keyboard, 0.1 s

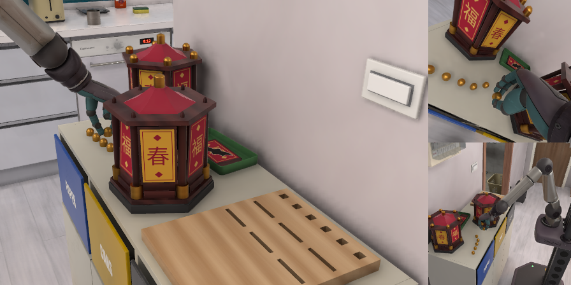R -247 465 1076, 0 100 0, 88 0 47, 13, tips 16 32 124, 24 60 125, 6 61 126, -10 41 58, -21 40 53. Base. Camera 1450, 1 42 91, 100 -2 0

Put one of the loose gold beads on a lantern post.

> d6 r21 w1 x13
